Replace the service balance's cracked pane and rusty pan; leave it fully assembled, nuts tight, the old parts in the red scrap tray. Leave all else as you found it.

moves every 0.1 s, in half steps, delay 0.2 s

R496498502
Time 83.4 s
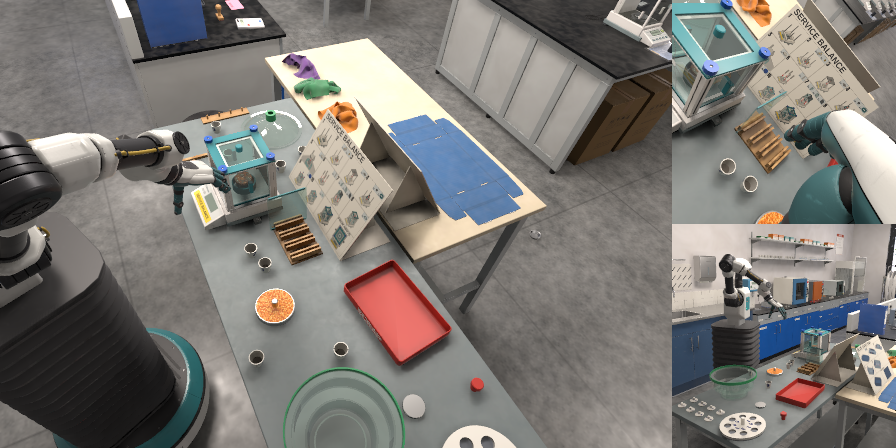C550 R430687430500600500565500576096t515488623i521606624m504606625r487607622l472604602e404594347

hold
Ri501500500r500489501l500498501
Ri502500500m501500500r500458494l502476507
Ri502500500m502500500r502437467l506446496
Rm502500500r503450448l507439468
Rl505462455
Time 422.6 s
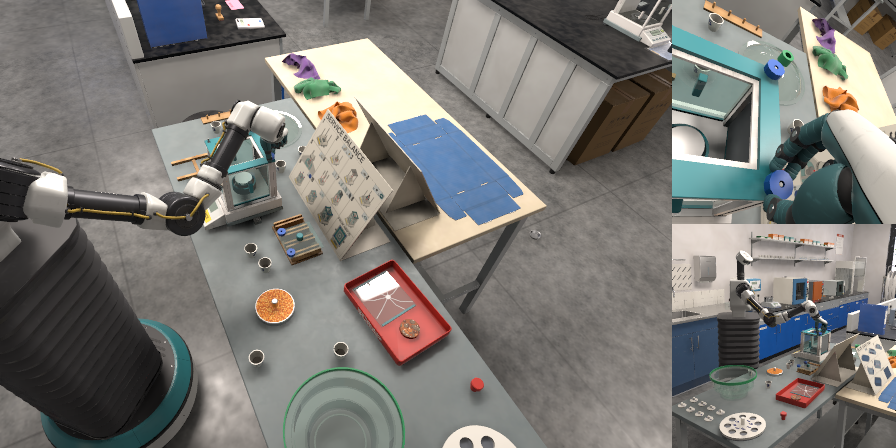C550 R464716503500600500496500600019t515530624i524564625m506564625r490540563l479539557e418693422

R497496499500592500500t503521493i498491497m499490496r500500497l500500498
R497496499500598500500t505523492i498490497m499489496l500500498
R497496499499600498500t507525490i498489496m499487495r500501497l500501498
R499496498499600498500t508525491l500501498
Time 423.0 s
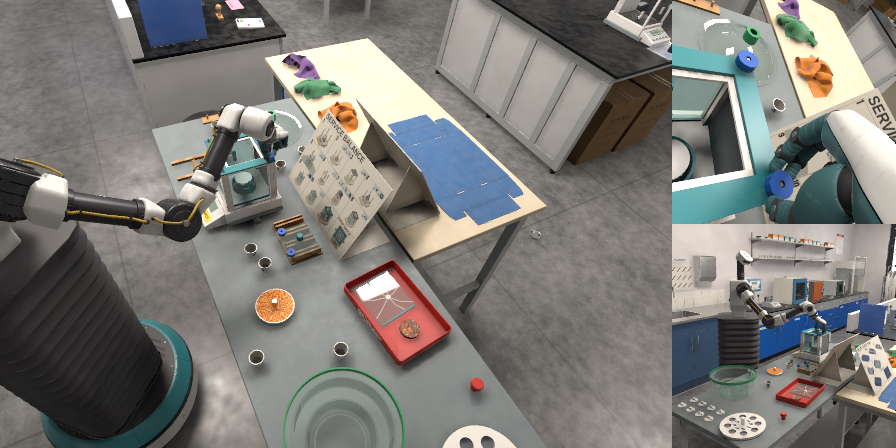C550 R464716503499600500531500595018t512531624i524563625m506564625r490540560l479540554e414699421

R499496498499600498500
R499496498499600498500t510525491r499501499l500501499
R498496496499602498500
R500496496497602499500
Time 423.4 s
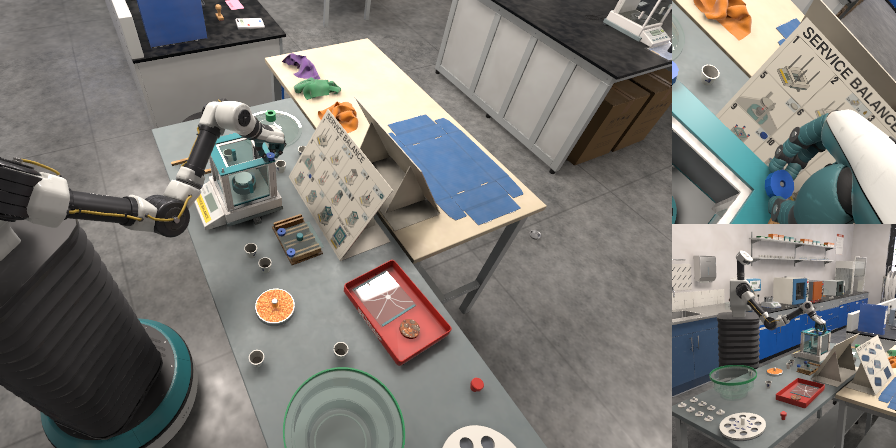C550 R463716503499600501583500556017t510531624i524562625m506565625r490541557l479541552e403704430

R501496493498600501500t510524491m499484493r500502499
R500496491498598501500
R499496489499572498500
R496496489497538499500t512524491i498494498m499483493
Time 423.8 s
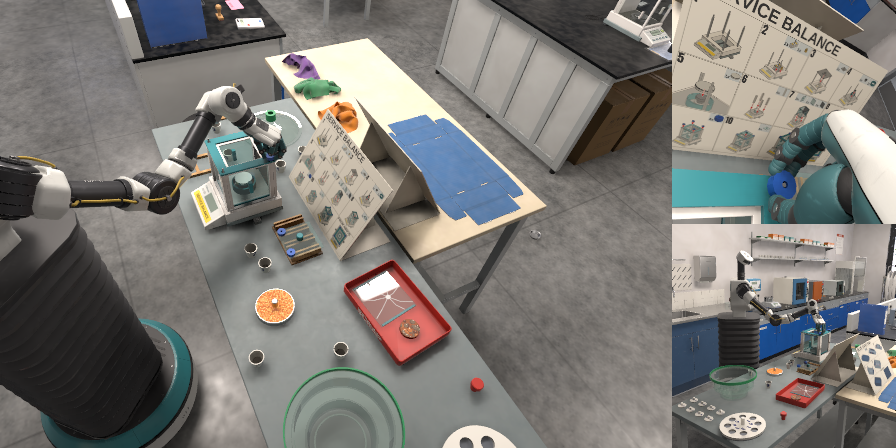C550 R464716504499600501600501493016t511532624i524560624m506566626r490542556l478542551e395699445

hold
Rt515524491i497493498
hold
Rt509515495i498495498m499489496
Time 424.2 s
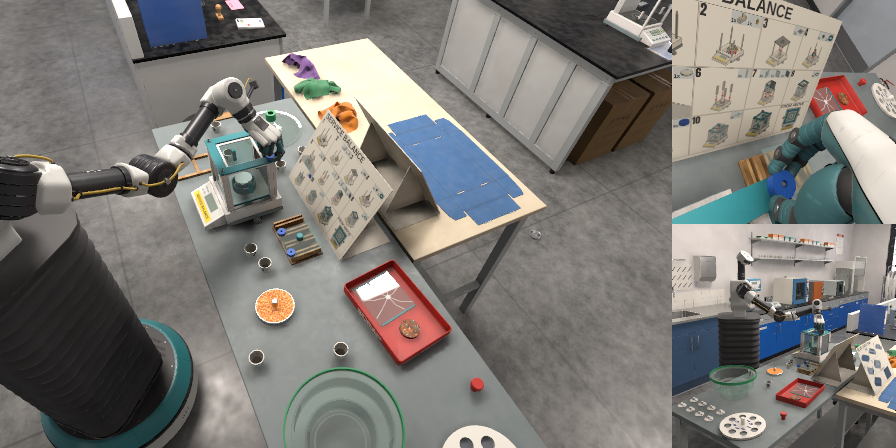C550 R464716504500600501593500462016t510532623i525560624m506566625r490543556l478542551e394692451

Rt501503499i500499499m500498499
Rt499498500i500501500m500502500
Rt500496500i500504500m500504500
Rt501491500i500508500m500507500r500499501l500499501
Rt504492501i499509501m500505500r500500503l500500503
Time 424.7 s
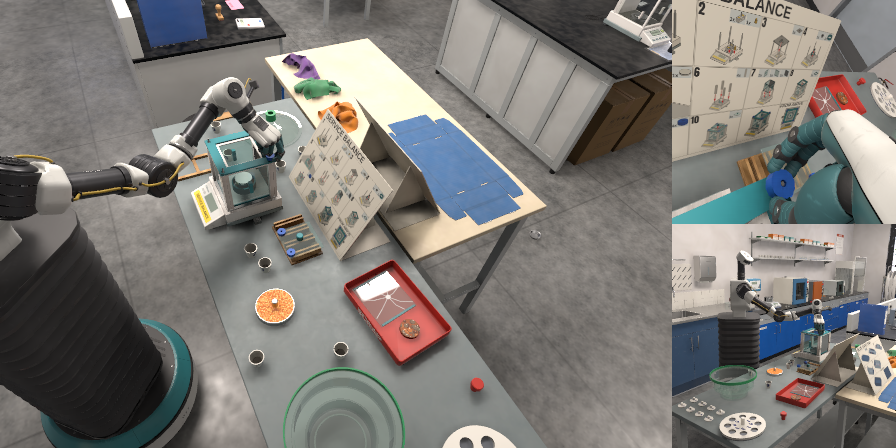C550 R464716504500600501592500462019t509531624i526562625m506568626r490543556l478542551e394692451

Ri498507501m500501500r500498506l501498505
R498496501t504498501i498503501r500499503l500499503
Ri499500500r500497504l501498504
Rm500499500r500498504
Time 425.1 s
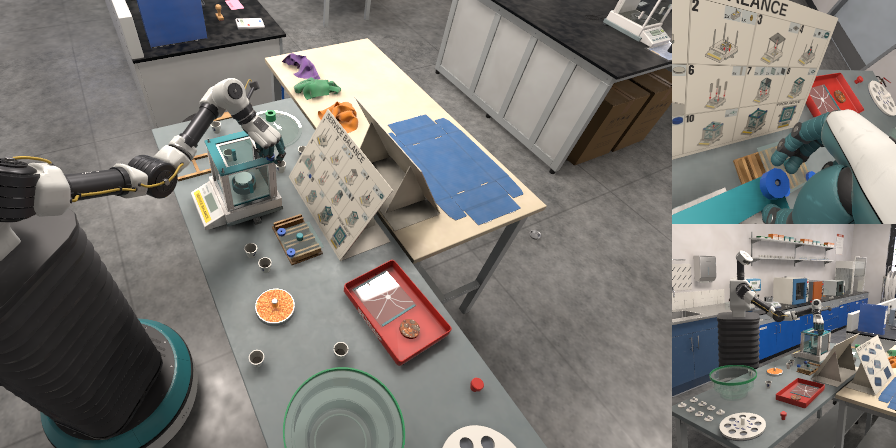C550 R464716503500600500592500461035t513522624i524572625m506573626r490542560l478540555e394692451

Rl501499503
hold
Rr500501501l500500501
Rt501498500i500502500m500502500r500501501
R497482499
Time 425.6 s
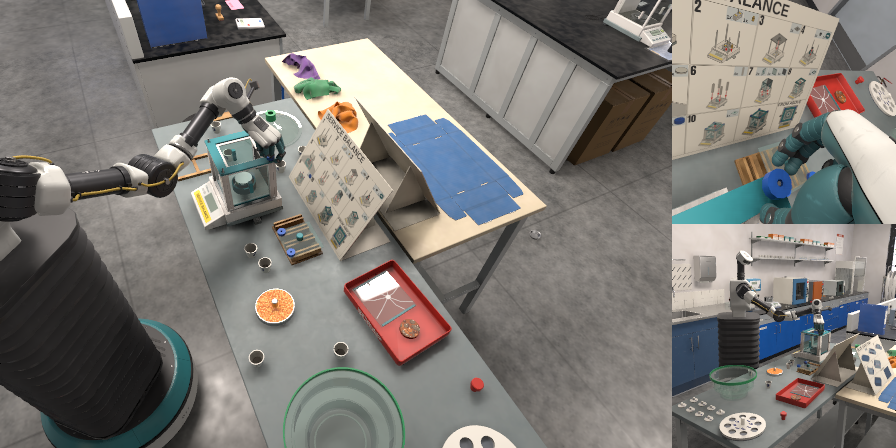C550 R464716503500600500592500461034t514522625i524571625m506571625r490540565l479539559e394692451

R497464499r500500501
R501454493502488499500
R504462482500474500500
R508470468501464502500
R510472456501462502500
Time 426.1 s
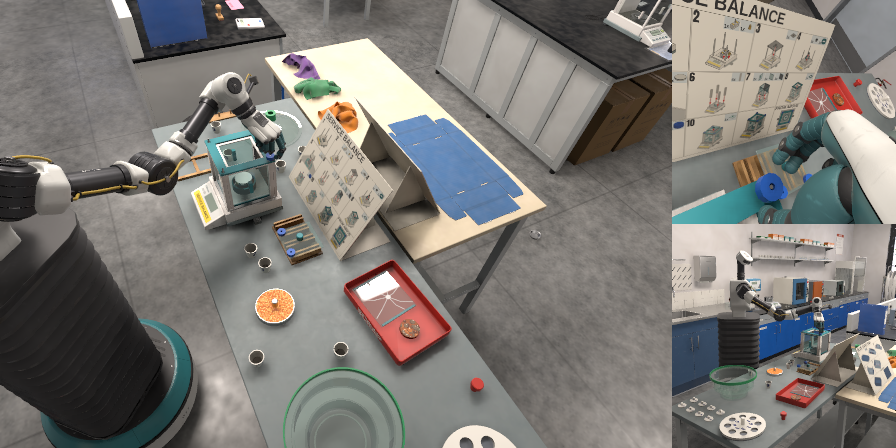C550 R464711503500600500593500463038t515520625i524573625m506573626r490540566l479539559e395691452

R519486435503464501500
R525504417501466502500
R530532410500470500500
R530554417500474500500
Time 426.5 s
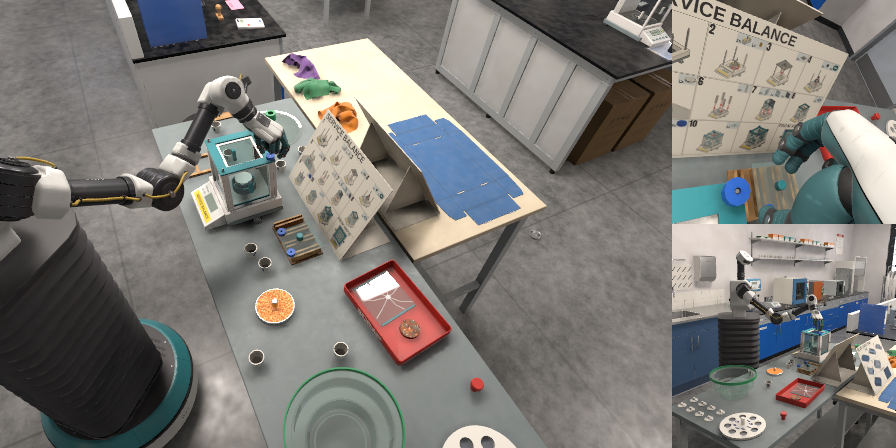C550 R467706495499600501599501487038t515520625i524573625m506573626r490540566l479539559e400697441

R527572425499476498500
R526580431499476498500
R522584433498474496500
R521586434498474496500
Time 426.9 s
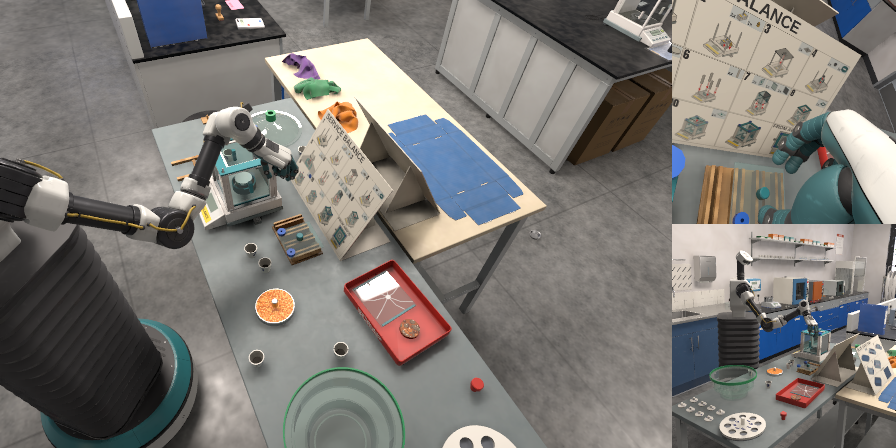C550 R473716479499600501600501506038t515520625i524573625m506573626r490540566l479539559e410705417

R517586431498472496500
R516584430501474497500
R516582425502474499500
R516580425503474501500
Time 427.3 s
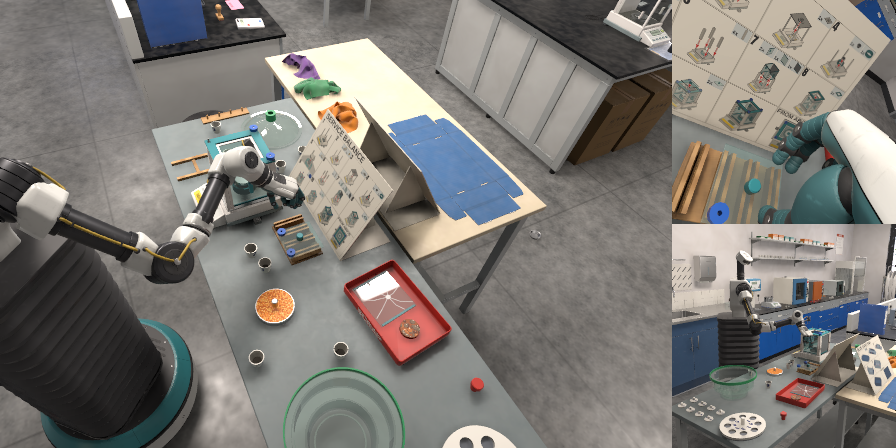C550 R478734466501600499597499524038t515520625i524573625m506573626r490540566l479539559e416705391

R513566436501476502500
R510552449502482504500
R507530471501488502500
hold
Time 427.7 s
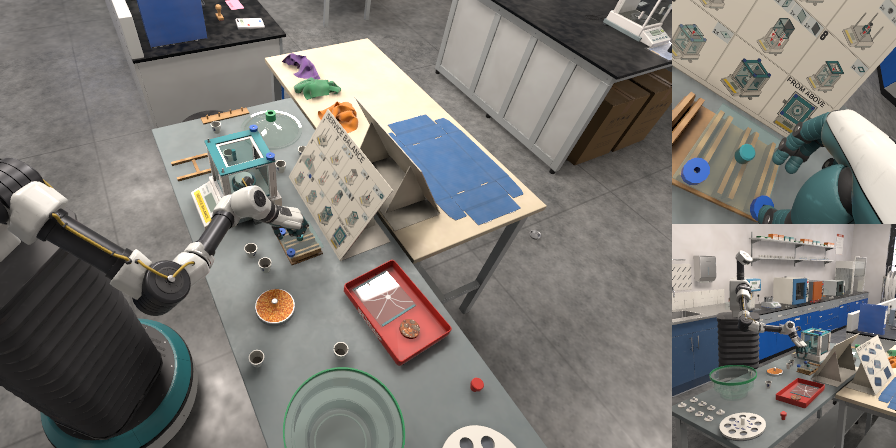C550 R482750452501600500591499541038t515520625i524573625m506573626r490540566l479539559e420694370

hold
hold
hold
hold
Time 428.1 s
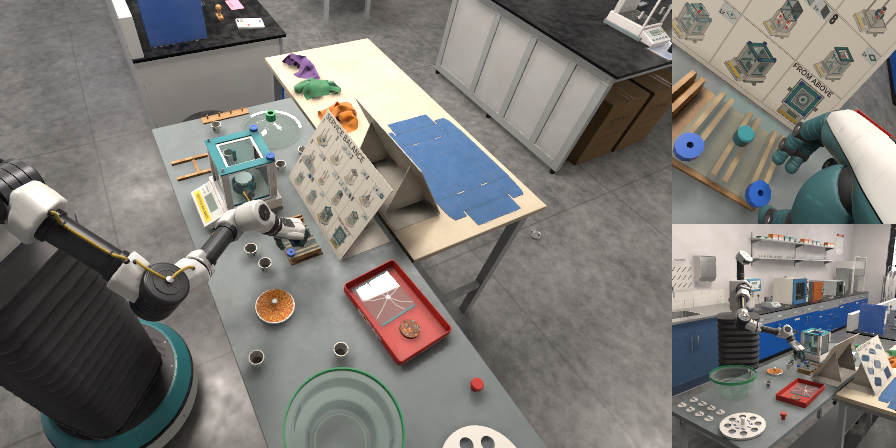C550 R483754448500600500589499545038t515520625i524573625m506573626r490540566l479539559e421691366

R498498501
hold
R499498503
hold
hold
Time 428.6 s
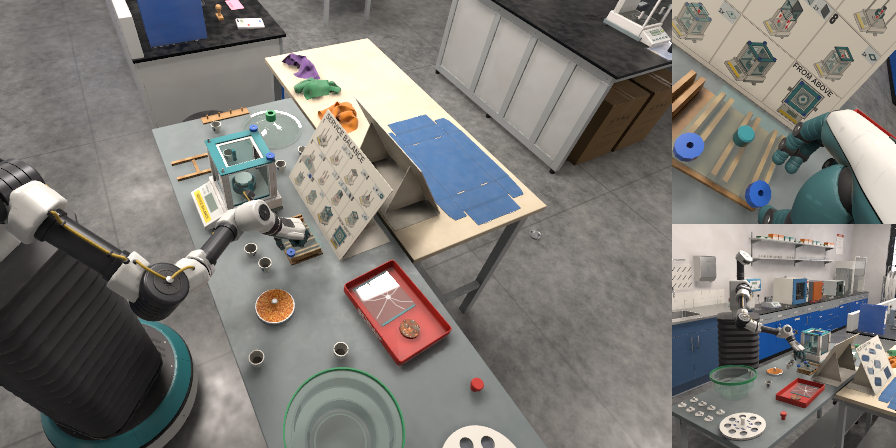C550 R483754448500600500589500545038t515520625i524573625m506573626r490540566l479539559e421691367

hold
R497524499
R496548497
R495556498
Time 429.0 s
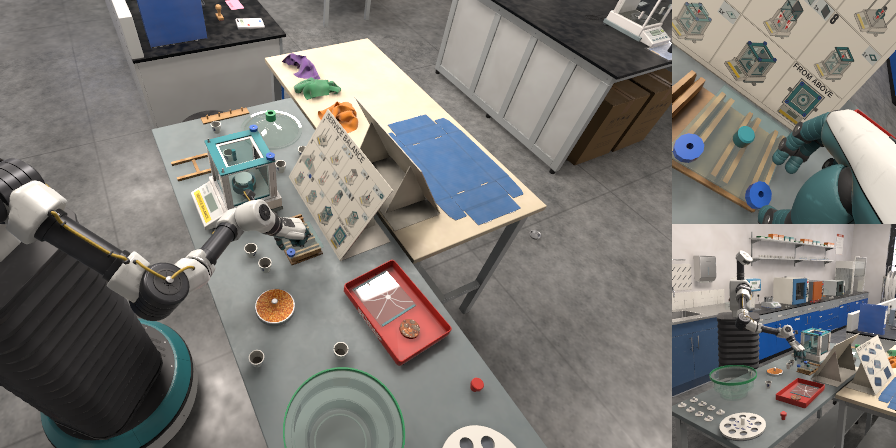C550 R483754448500600500589500545038t515520625i524573625m506573626r490540566l479539559e421692367

R498540501500500500500
R498520501
hold
hold
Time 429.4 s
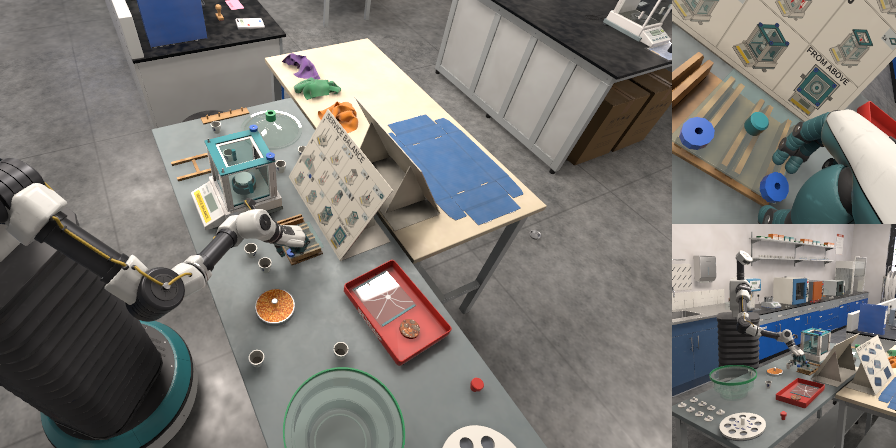C550 R483764448500600500589500545038t515520625i524573625m506573626r490540566l479539559e415700370

Rt500507500i500495500m500495500
hold
Ri500495500m500495500
Rt500506500i500495500m500495500
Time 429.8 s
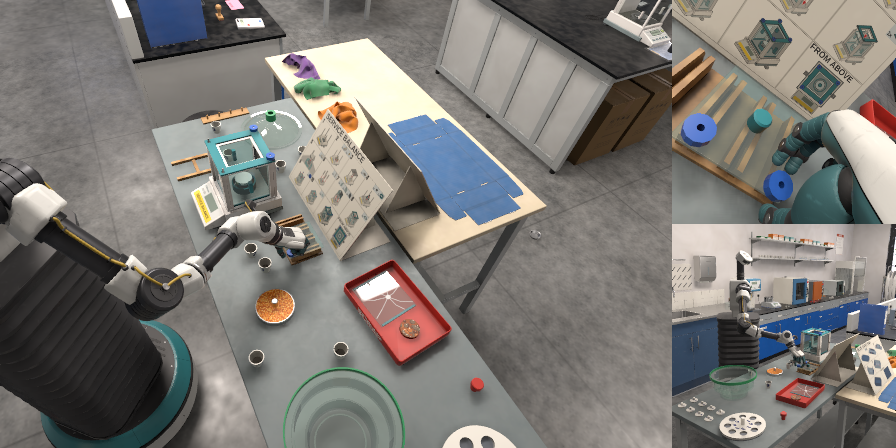C550 R483765448500600500589500545032t515523625i524571625m506571625r490540566l479539559e415701371

Ri500495500m500495500
Rt500505500i500495500m500495500
Rt499500500i500494500m500499500
Rt500506498i500498499m500498499
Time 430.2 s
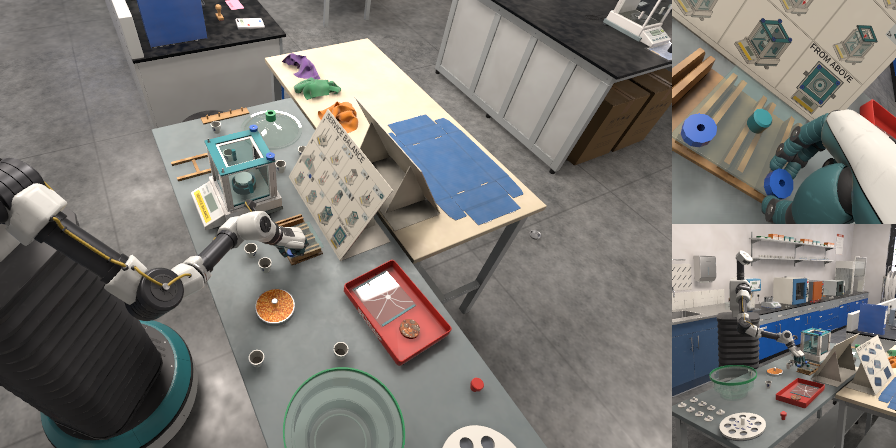C550 R483765448500600500589500545021t516529625i524565626m506565626r490540566l479539559e415701371

Rt501513496i499496498m500495498r500501498l500501498
Rt502518495i499495498m500493497r500500497l501500497
Rt501513496r500500497l501501497
Rr500500497l501501498
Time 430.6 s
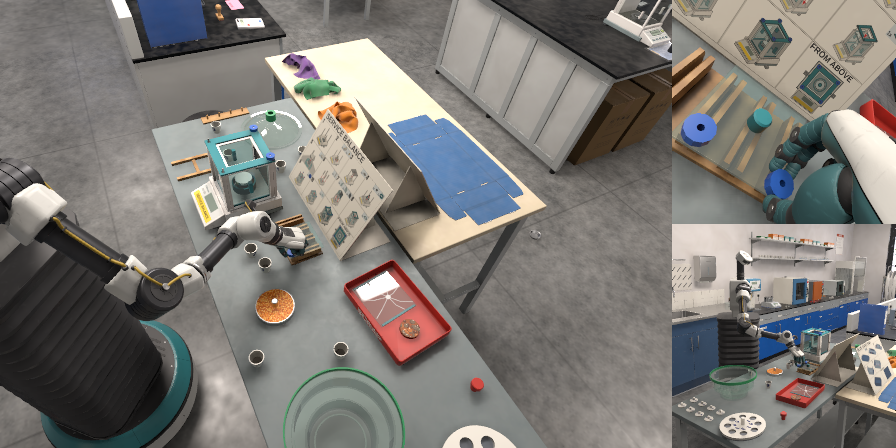C550 R483765448500600500589500545019t515530624i524564625m507565625r490540565l479539558e415701371

Rr500500497l500500498
Rt501513496r500500497l500500498
hold
Rr500500497l500501498
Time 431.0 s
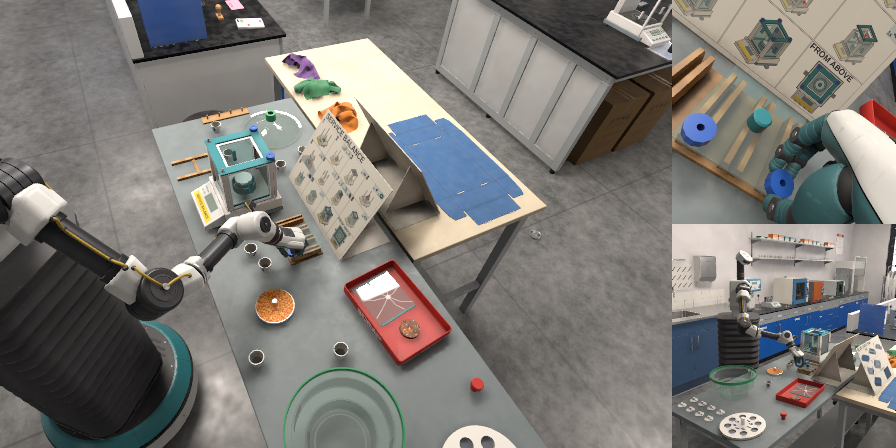C550 R483765448500600500589500545019t515531624i524564625m507565625r490540561l479540555e415701371

R498486501t502514496i499494498l500501498
R498468501r500501498l500501498
R495444507497498499500t502515496m499492497r500501498l500501498
R486426517493494499500
R474416532488490500500r499501499
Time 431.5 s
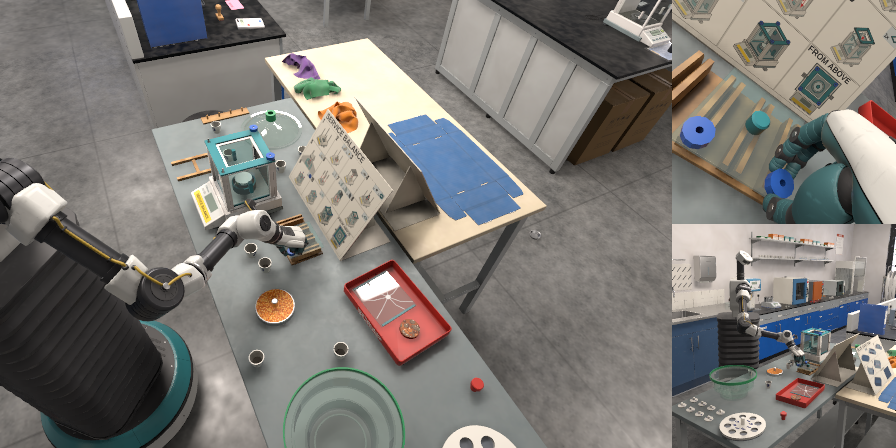C550 R483763448500600500589500545018t516531624i524563625m507565625r490540558l479541552e416699370

R460410547487484498500i498493498
R450408558490480499500t501517495i498492498m500491497r499502499
R444410561493478499500
R442412560496476500500
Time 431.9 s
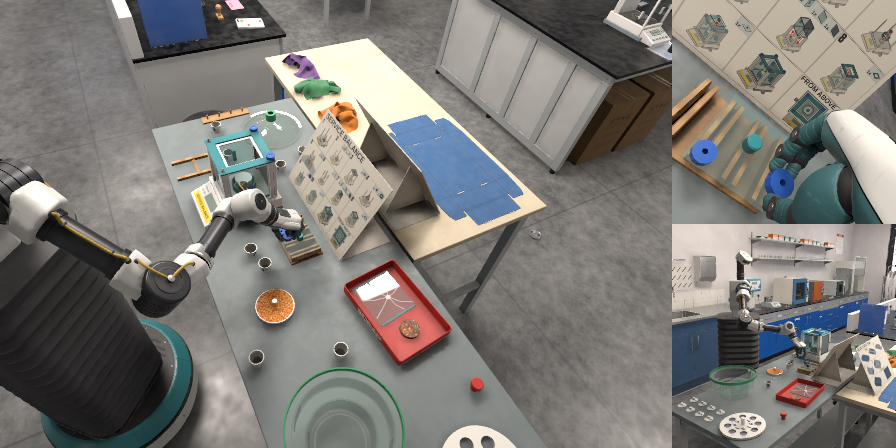C550 R479748453501600494586502551018t516531624i524564625m506565625r490541556l478542551e421692370

R441412558496474502500
R439412554499472503500
R435410552500470504500
R430414548502466504500
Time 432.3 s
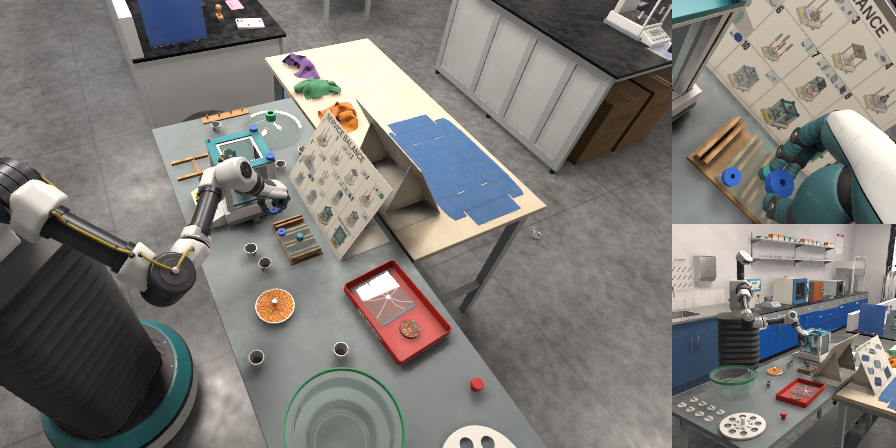C550 R468731464503600491577503563018t516531624i523564625m506565625r490543556l478542551e423692375

R427416545502464504500
R423424543504462503500
R423436543505462504500
R423452543506460503500
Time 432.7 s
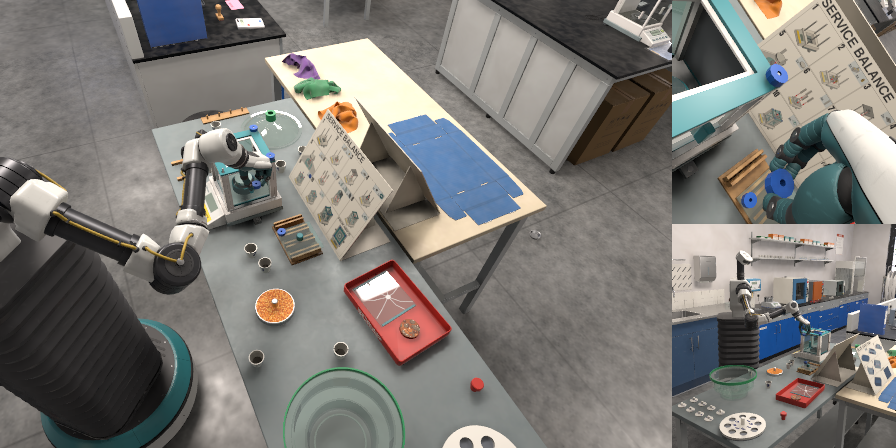C550 R455714473503600492561504579018t516531624i523564625m506565625r490543556l478542551e425691382

R423468543507460505500
R428486540507464505500
R436502538506468506500
R452508529504478503500
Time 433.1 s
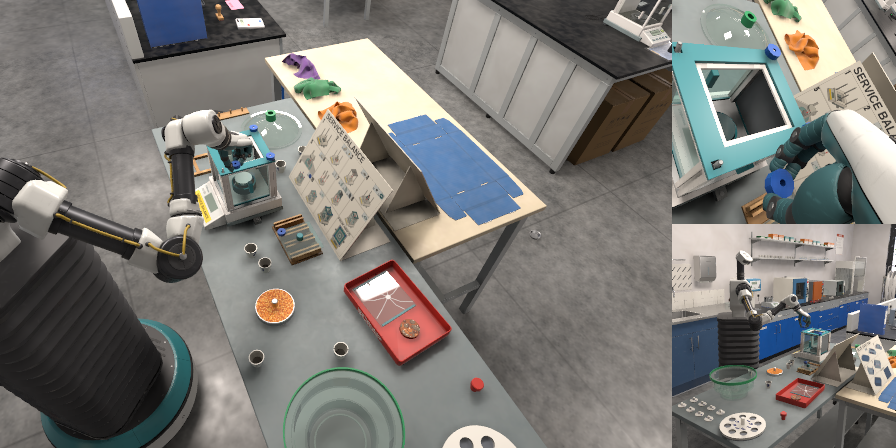C550 R440705481502600497538502592018t516531624i523564625m506565625r490543556l478542551e423696390

hold
R491498505501498502500
hold
hold
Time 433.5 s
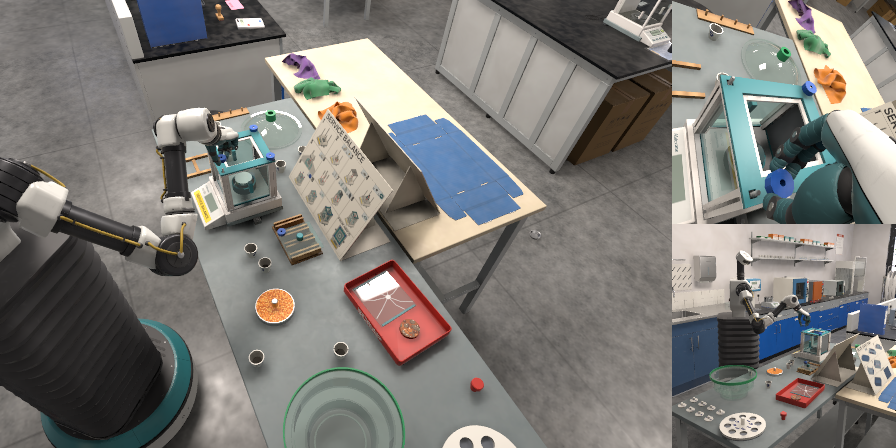C550 R431706486500600500523500597018t516531624i523564625m506565625r490543556l478542551e417703398

R496510497
R496520497499500498500
R495528496
R496526497501498497500
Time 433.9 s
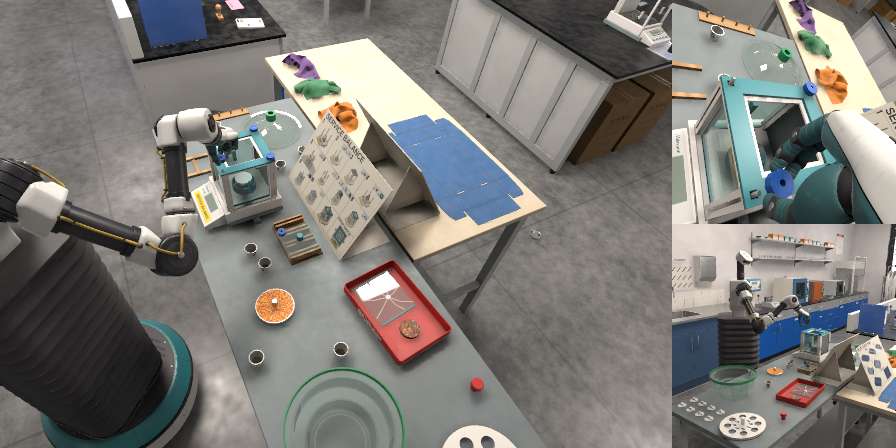C550 R431706486499600500523500597018t516531624i523564625m506565625r490543556l478542551e417703397

R496524497
R498518501
R496518502
R496518502
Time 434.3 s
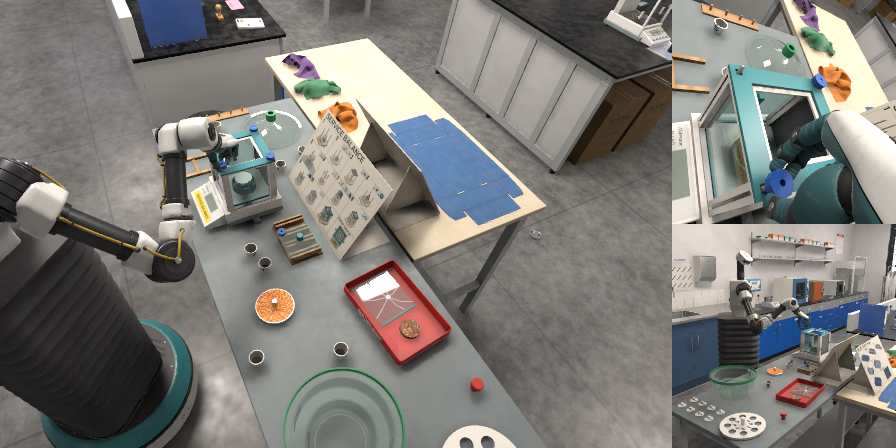C550 R431712486501600500522500597018t516531624i523564625m506565625r490543556l478542551e416705394

hold
R498516501
hold
hold
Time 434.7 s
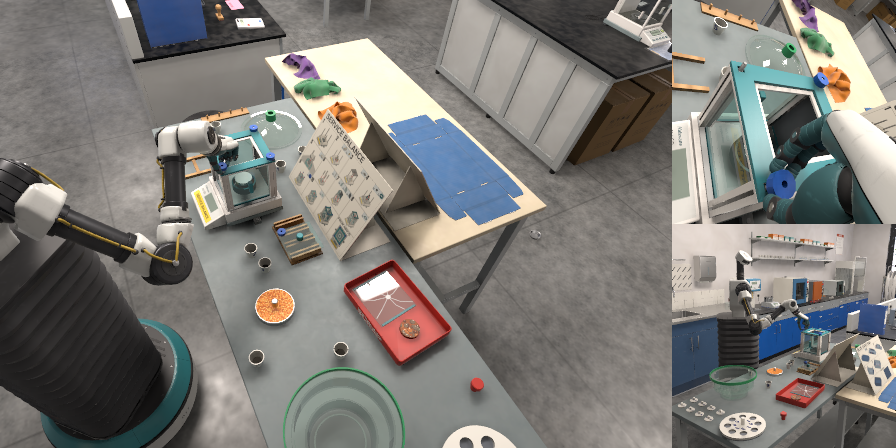C550 R430713486501600501522498597018t515531624i523563625m506564625r490543556l478542551e415706393

R496498502
R496482502
R496468502
R496458502
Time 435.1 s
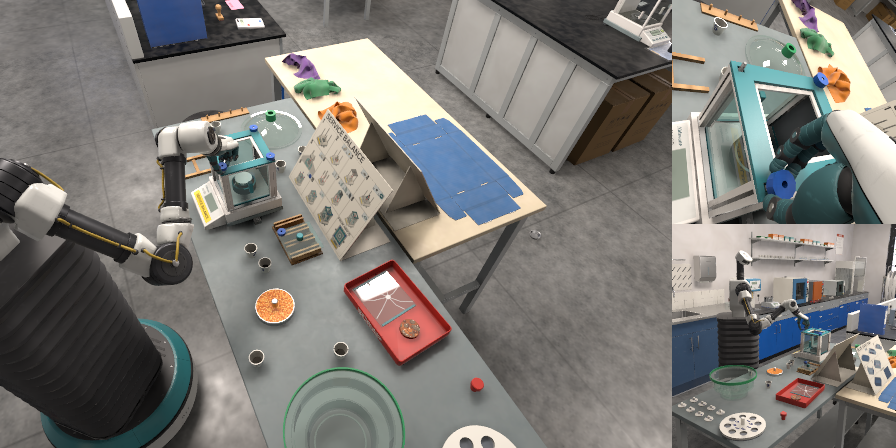C550 R430713485501600501522499597018t515531624i523563625m506564625r490543556l478542551e415705393

R496466500
hold
hold
R498498501
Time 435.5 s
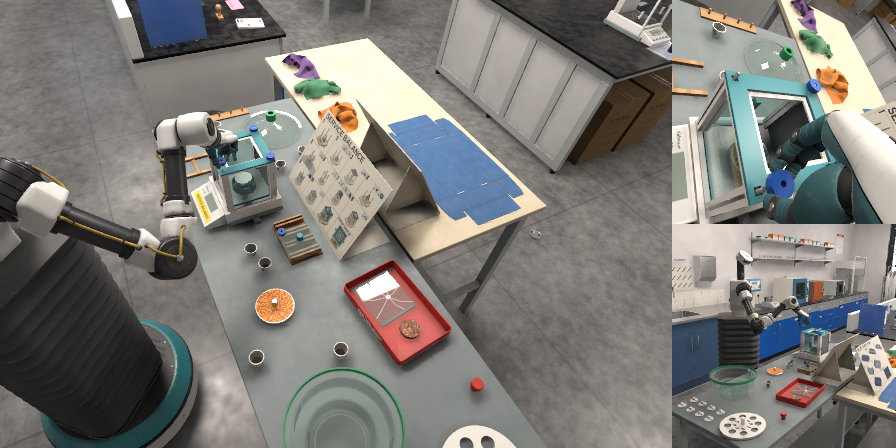C550 R430707486501600500522500597018t515531624i523563625m506564625r490543556l478542551e417703395

hold
R498502501
R496510502
R496518502498502501500
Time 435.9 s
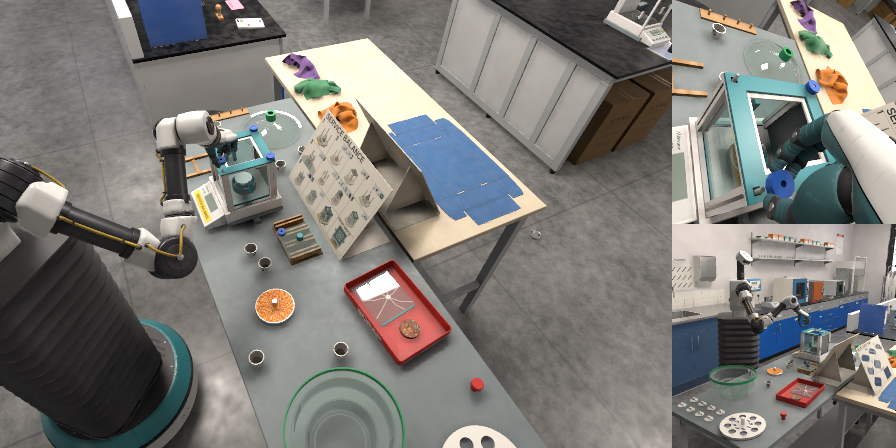C550 R430707486501600500522500597018t515531624i523563625m506564625r490543556l478542551e417703395

R497522504
R499520503
R498520501
R497518499
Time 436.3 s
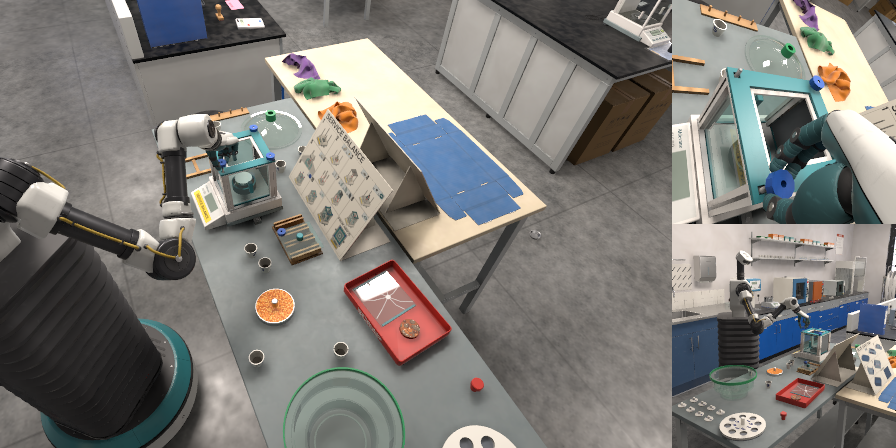C550 R430710486500600499523501597018t515531624i523563625m506564625r490543556l478542551e415705396

R497518499
R496512502
R498506501500500500500
hold
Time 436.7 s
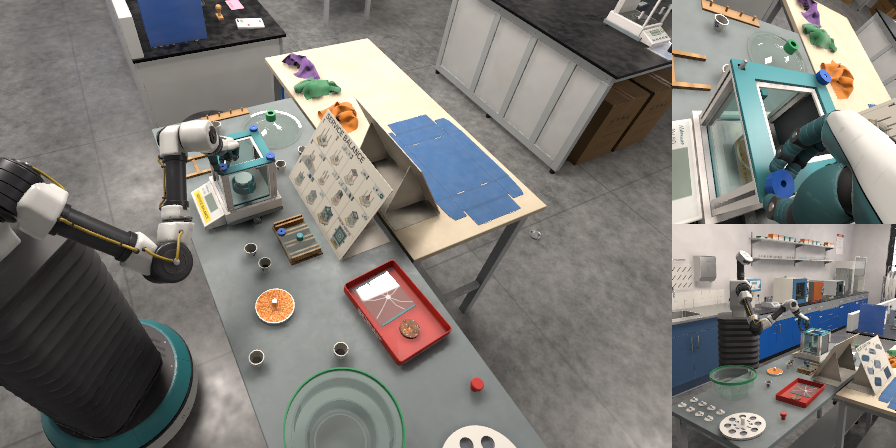C550 R430715486500600499523501597018t516531625i523563625m506564625r490543556l478542551e414707395

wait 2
Rt500508498i500496499m500495498
Rt500501500i500500501m500499500
Rt500498500i500502500m500502500
Rt500496500i499504500m500504500
Rt500492500i500508499m500508500r500499502l500499501
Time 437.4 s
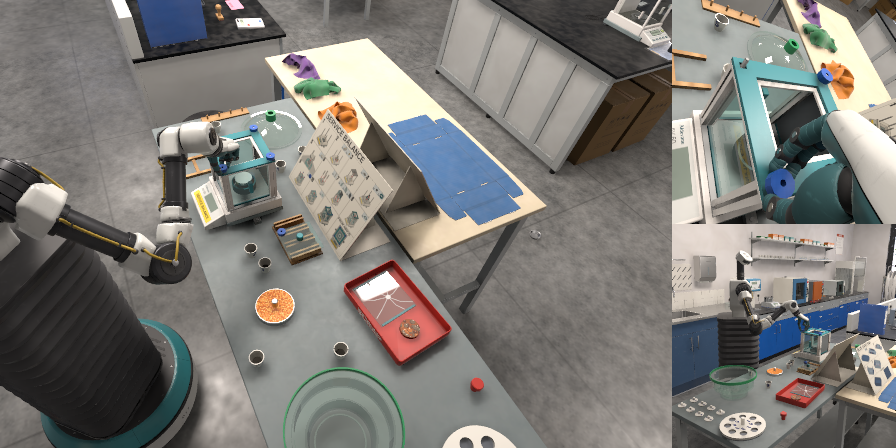C550 R430715486500600500523500597019t516530625i524564626m506565625r490543556l478542551e413707394

Rt499493499i500507499r501497503l501497503
Rt499496500i500507500m500503500r500498506l501498505
Ri500502500r500499504
R509496500i500499500m500499500l500500502
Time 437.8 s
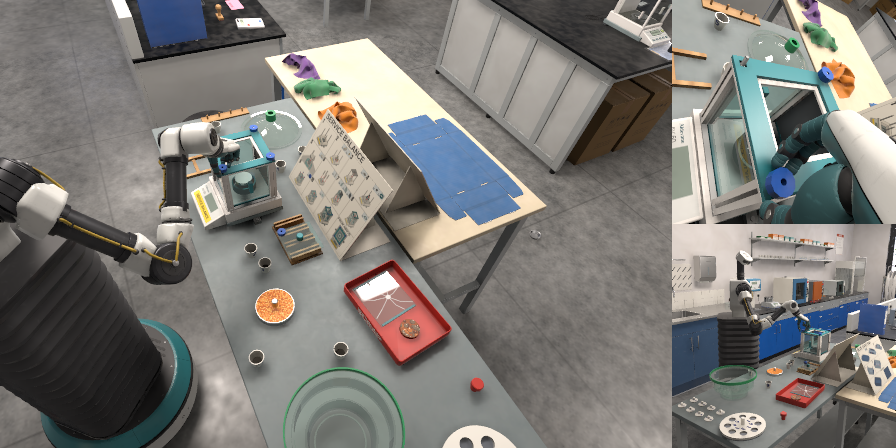C550 R431716486500600499523501597033t516523625i524571625m506572625r490541558l478540552e413707394

R531494494r500500502l500500502
R540494498r500500502
R529496511r500500502
R487496526r500500502l500500502
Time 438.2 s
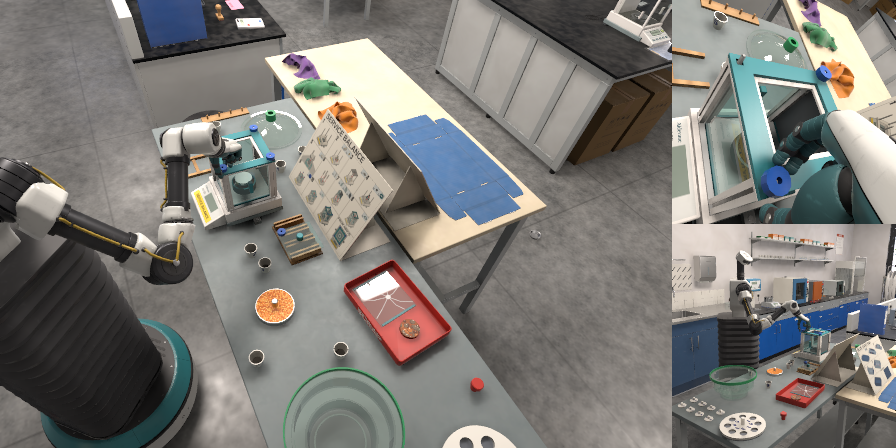C550 R433716486500600499523501597035t515522625i523572625m506572625r490540562l478539556e416705393

R433496532r500500502
R415496515r500500502
R436496483l501500501
R491496459t503504499
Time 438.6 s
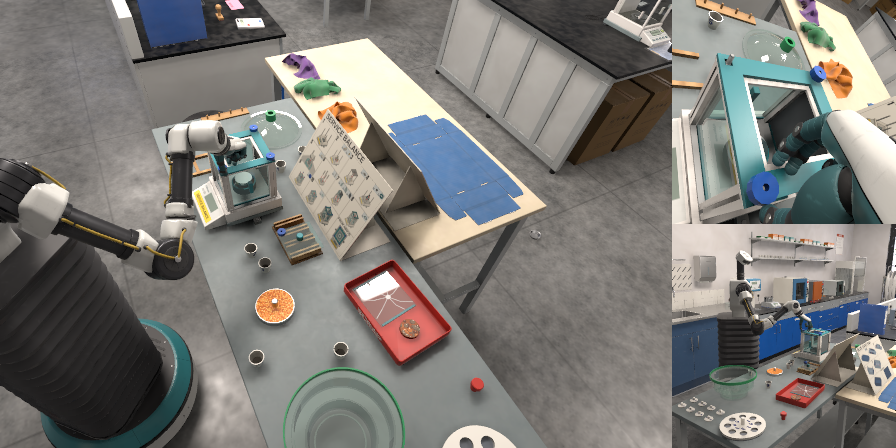C550 R433716489500600499523501597037t512520625i523572625m506571625r490540565l478539559e411709399

R554498457
R580498479
R564500513
R508500539i499496500
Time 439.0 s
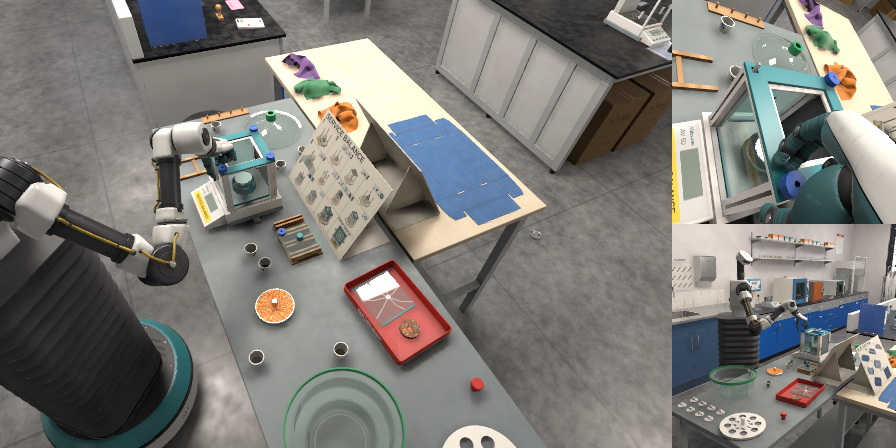C550 R428715484500600500523500597036t515522624i523572625m507575626r490540566l479539559e415706391

R439498547
R412496526
R431494488
R486496462t503504500
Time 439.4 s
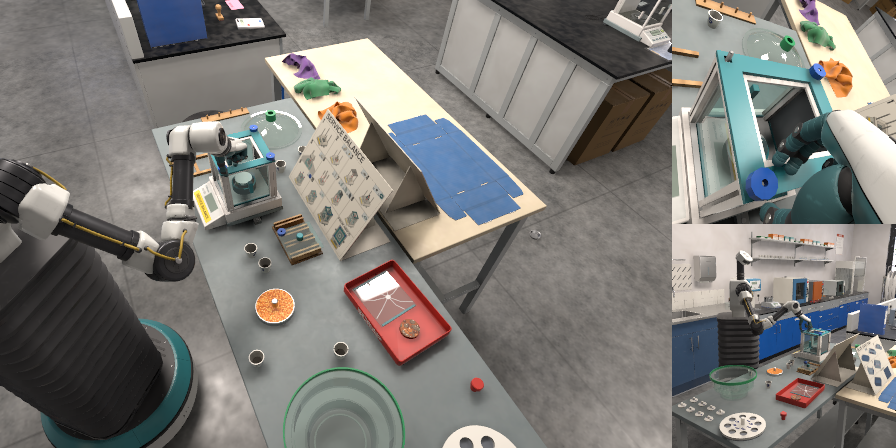C550 R433716488500600499523501597035t513521624i523571625m506571625r490540566l479539559e412708399

R551498456
R580498476
R567498509
R514498538
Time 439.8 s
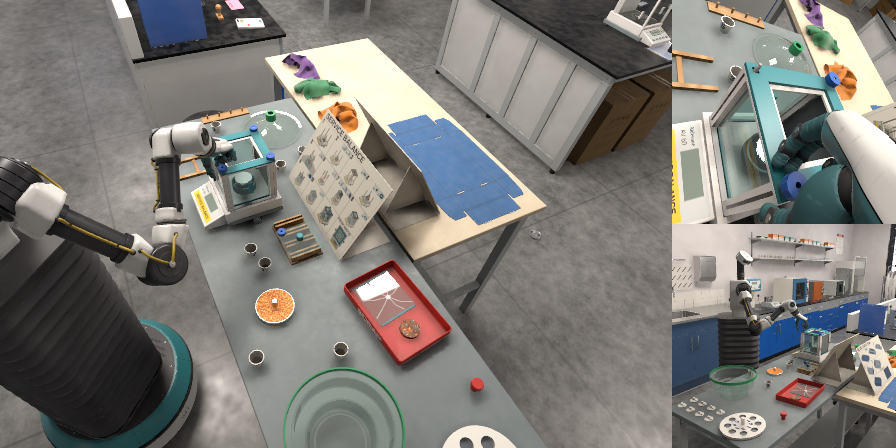C550 R428716485500600500523500597035t515522624i523571625m507574626r490540566l479539559e414706391

R446498548i500499500
R413496528
R426496491t501500500
R478496464t504505500
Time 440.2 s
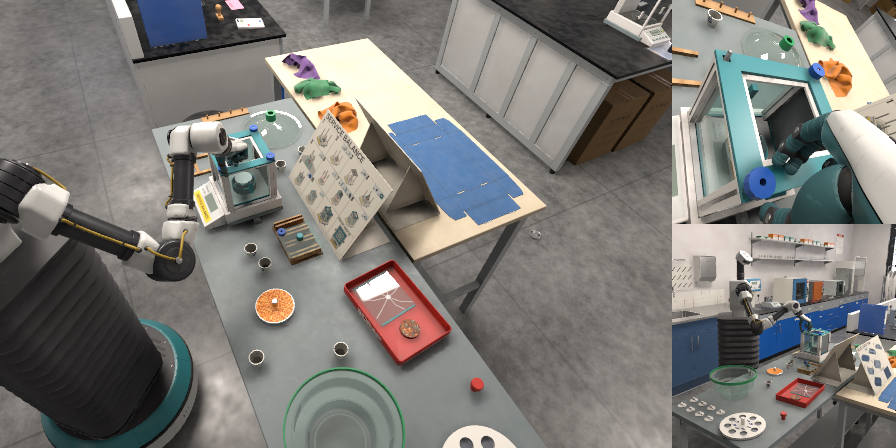C550 R434716488500600499523501597034t514522624i523571625m506571625r490540566l479539559e412708398

R545498457t501501500
R580498472
R569500505
R520500537
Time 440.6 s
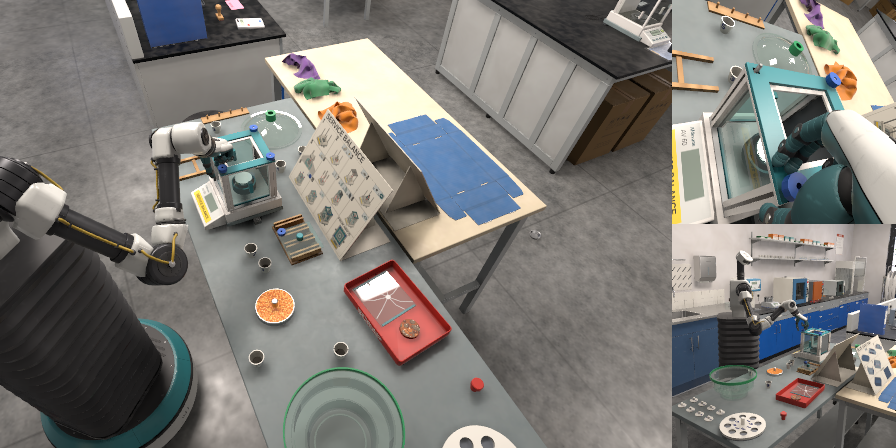C550 R428716485500600500523500597035t516522624i523571626m507574626r490540566l479539559e414707392

R451498548
R413496532
R426496495
R465496467t503505500
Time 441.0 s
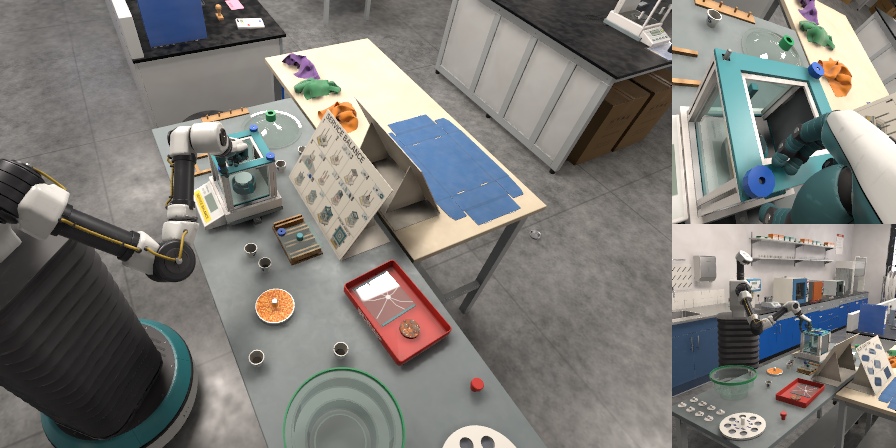C550 R434716488499600500523501597034t515522624i523570625m506571625r490540566l479539559e413707398

R529498454i501494499
R574498468t500501500i501499500
R573500503
R535500533
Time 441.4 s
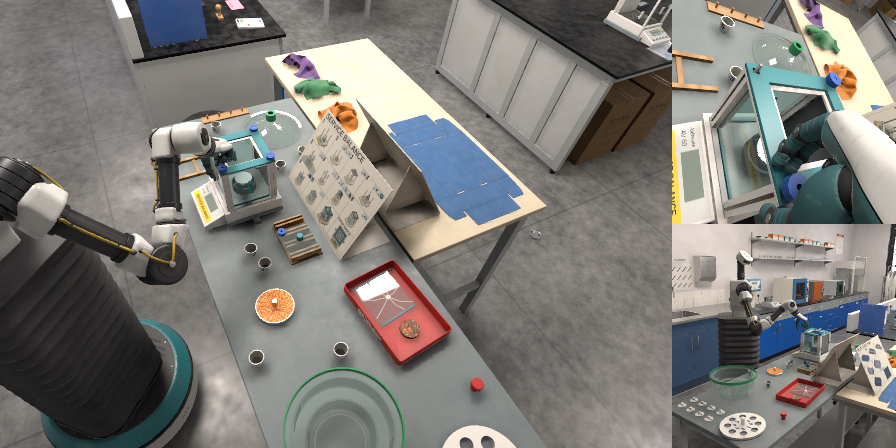C550 R427716485500600500523500597035t515522625i523571625m507574626r490540566l479539559e413707392

R462498546i499498499
R416498535500500500500
R421496498
R464496467i500501500
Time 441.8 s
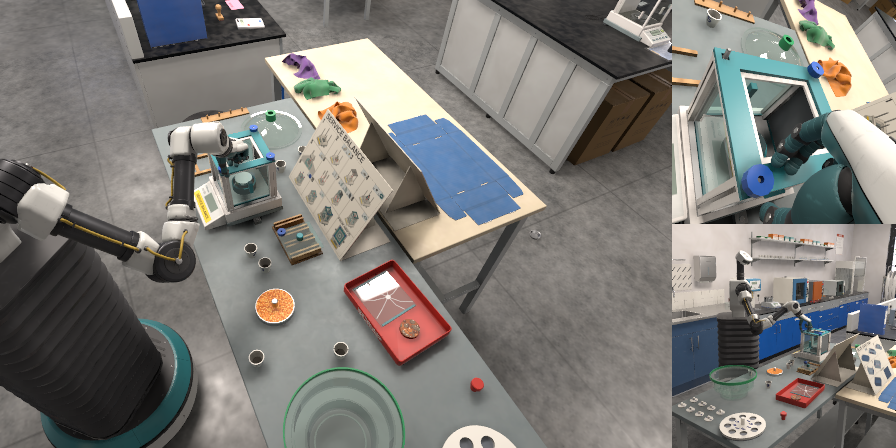C550 R435716488499600500523500597033t515523624i524570625m506571625r490540566l479539559e413707397

R530498456
R577498466
R575498500
R535498531i499497500
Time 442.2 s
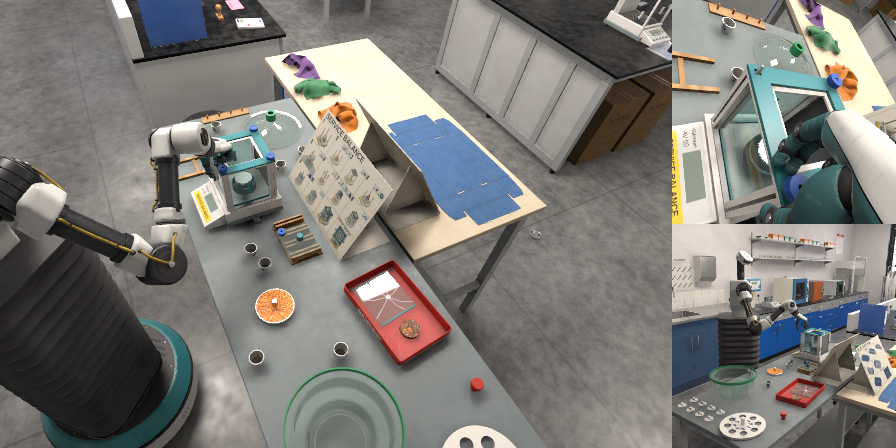C550 R427716485500600500523500597035t515522624i524571625m507573625r490540566l479539559e413708392

R464498547
R417498539
R420498503
R454498471
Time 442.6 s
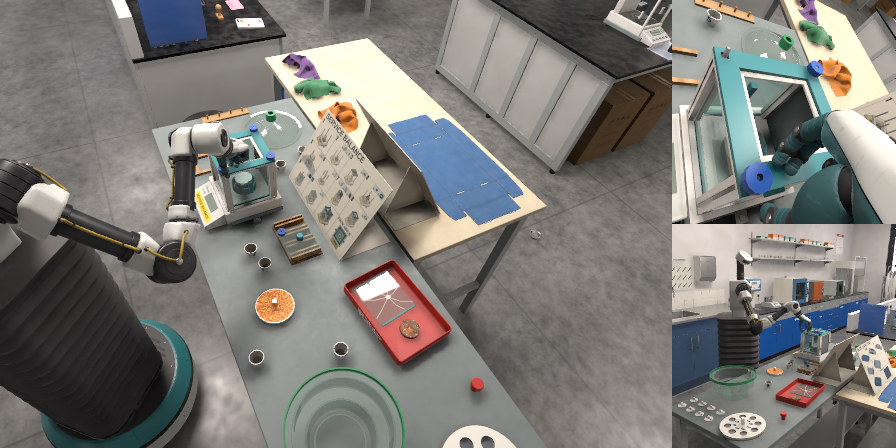C550 R435716488499600500523500597033t515522624i523571625m506571625r490540566l479539559e414706396

R512498455i503487499
R554496461i504479499
R566498491i501484498
R542500527i501493499
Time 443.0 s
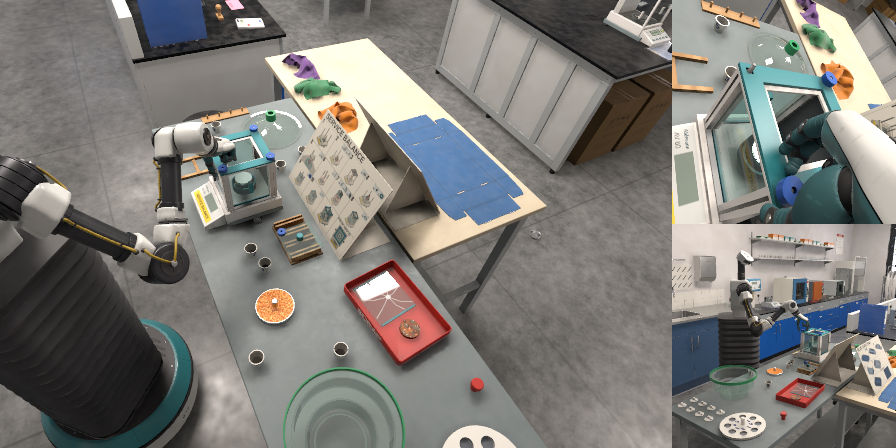C550 R428716486500600500524500597038t515522624i522580626m506571625r490540566l479539559e412708393

R478502547i500494499
R425498542i500503500
R419498506i500505501
R451498473i500505501
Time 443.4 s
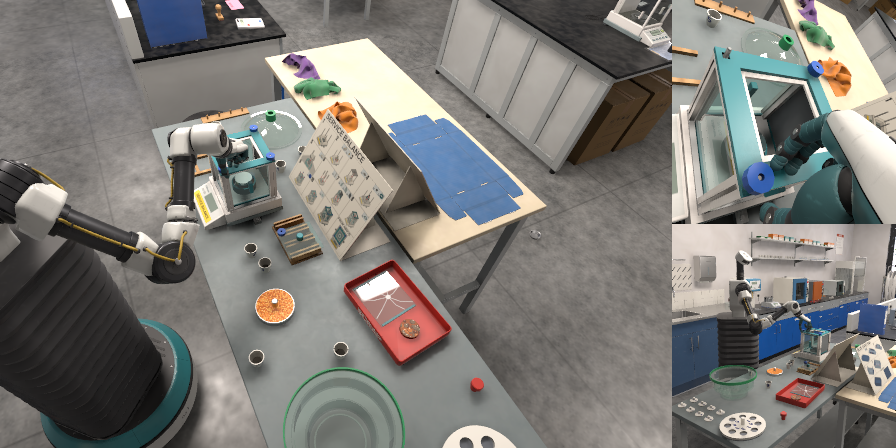C550 R435716487499600500523500597031t515523624i524566625m506570625r490540566l479539559e414706396

R516498455
R571498459
R578500491
R549500526
